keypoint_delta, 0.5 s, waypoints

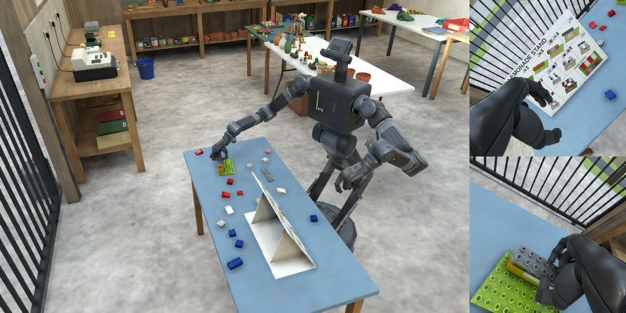R -123 1205 1748, 3 100 -9, -99 2 -13, 16, tips 17 25 107, 17 67 108, 6 45 63, -10 43 56, -22 42 51. L 451 948 1145, 0 100 0, 100 0 5, 47, tips 15 -15 124, 24 -78 125, 7 -77 125, -10 -40 66, -21 -39 59. Base. Camera 1260, -1 56 83, 100 3 0

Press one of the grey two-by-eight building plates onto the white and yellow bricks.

R498505499488499499518499503t502517492i503483492m500499500r500499500l500500500 L500500500504500500495500499t500500500i500500500m500500500l500500500 B500500500
